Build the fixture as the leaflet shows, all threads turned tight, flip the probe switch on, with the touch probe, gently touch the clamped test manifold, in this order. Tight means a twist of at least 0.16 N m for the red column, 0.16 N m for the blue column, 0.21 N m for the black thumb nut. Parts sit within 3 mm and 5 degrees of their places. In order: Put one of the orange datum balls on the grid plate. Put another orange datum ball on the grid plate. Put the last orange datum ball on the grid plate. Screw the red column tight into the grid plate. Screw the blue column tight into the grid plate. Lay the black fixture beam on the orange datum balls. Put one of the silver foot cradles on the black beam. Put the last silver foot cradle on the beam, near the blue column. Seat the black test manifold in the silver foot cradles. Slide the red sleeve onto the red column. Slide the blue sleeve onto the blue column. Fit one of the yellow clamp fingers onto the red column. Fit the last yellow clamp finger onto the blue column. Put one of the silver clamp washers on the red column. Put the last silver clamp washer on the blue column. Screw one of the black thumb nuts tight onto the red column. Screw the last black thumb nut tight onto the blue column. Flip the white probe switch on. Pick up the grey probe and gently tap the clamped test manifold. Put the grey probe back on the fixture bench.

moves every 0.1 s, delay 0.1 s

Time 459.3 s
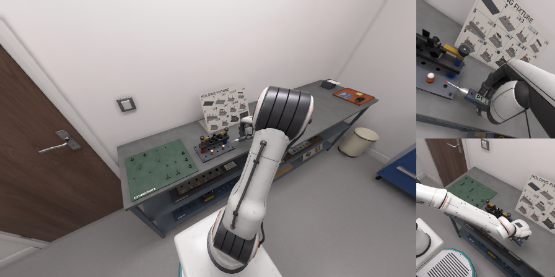C545 R565662424501600498467502594022t521544677i534587678m509588678r485561579l469559572e542544316 E472545

R524512545502491501500
R523512543502492501500
R521512540502493500500
R516516532501495500500
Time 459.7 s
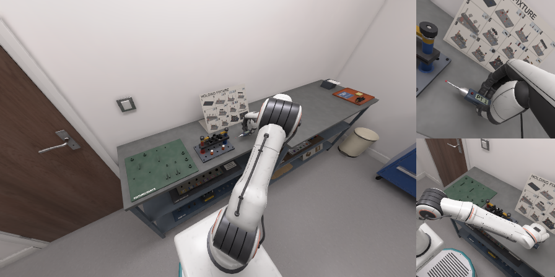C545 R576668444500600499453501588022t521544677i534587678m509588678r485561579l469559572e552561334 E472545

R510521521501496500500
R505520510
R501514502
R500506499
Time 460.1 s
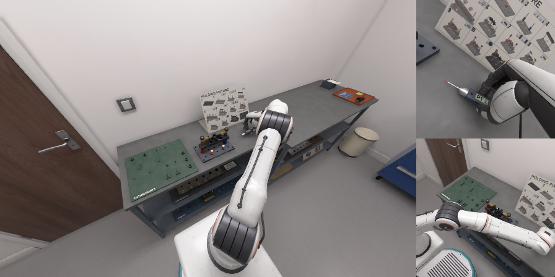C545 R581677454499600498447501585022t521544677i534587678m509588678r485561579l469559572e558577343 E472545

hold
hold
R499503498t501516496i499492498m500493498
Rt500503500i500499500m500499500l500501500
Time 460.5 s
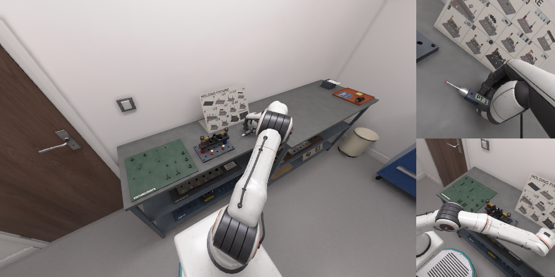C545 R581678454500600500447500585022t521544677i534586678m509588677r485561579l469559572e558577343 E472545

Rt500499500i500501500m500501500l500500501
Rt500499500i500502500m500502500l500499500
Rt500499500i500502500m500502500l501499500
R499500498t500498500i500503500m500502500l501500500
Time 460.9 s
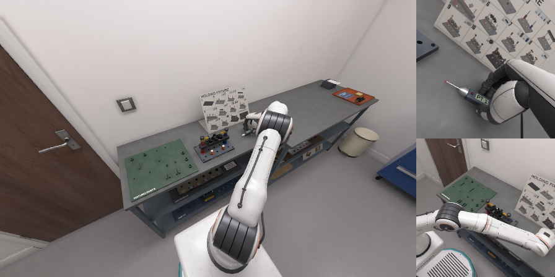C545 R581679454500600500447500585027t521541677i534589678m509590678r485561579l468559572e558577343 E472545

R499490499t500493500i500508500m500508500r500498503l501500502
R500479498t500492499i500510500m500510500r500498505l501499505
R502472494t500494499m500507500r501497510l501497508
R505469489r500500506l501499505
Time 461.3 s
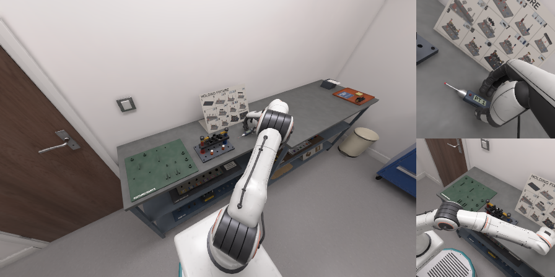C545 R581673454500600500447500585042t521535677i534597678m509598678r485560583l469558576e557576342 E472545

R507469485r500500505l500501504
R509469483r500500503l501500502
R508474485r500500503l500500502
R506479487r500500503l500499502
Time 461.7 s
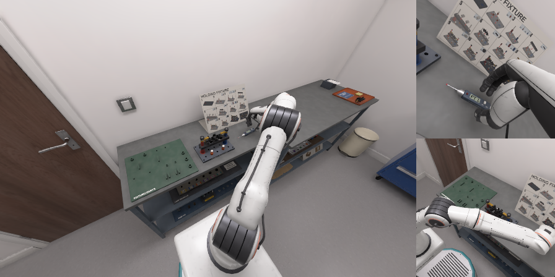C545 R585659447500600500448500585045t521533676i534599678m509599678r486559590l469557582e557566336 E472545

R503488492t500501500r500499502l500500502
hold
Rr500499501l501499501
Rr500499501l501499501
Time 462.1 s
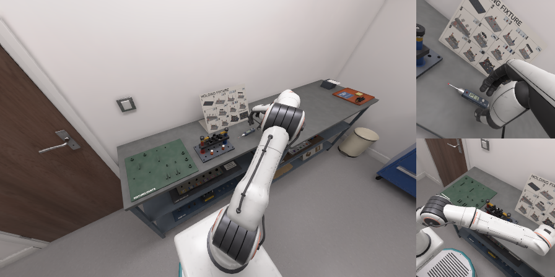C545 R586656445500600500448500585044t521534676i534599678m509599678r486558592l469557583e557564334 E472545

Rr500499501
hold
R499498499
hold
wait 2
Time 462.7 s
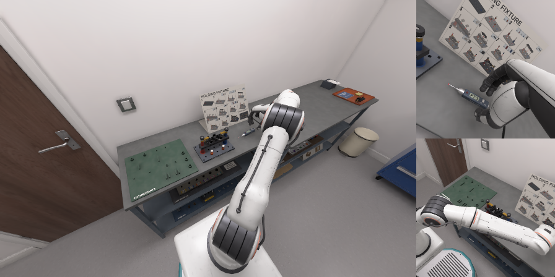C545 R586656445500600499447500585044t521534676i534599678m509599678r486557594l470556584e557565334 E472545

hold
hold
hold
hold
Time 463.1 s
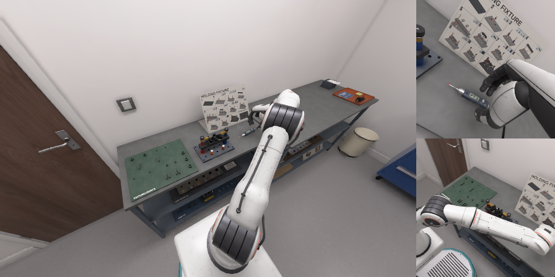C545 R586656445500600499447500585044t521534676i534599678m509599678r486557594l470556584e557565334 E472545

hold
hold
hold
hold
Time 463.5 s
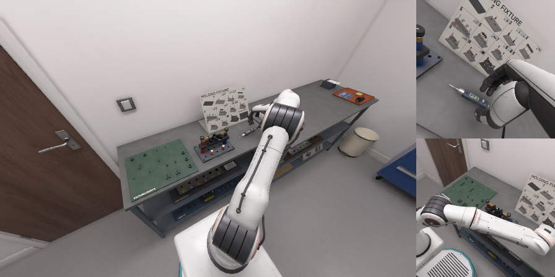C545 R586656445500600499447500585044t521534676i534599678m509599678r486557594l470556584e557565334 E472545

done
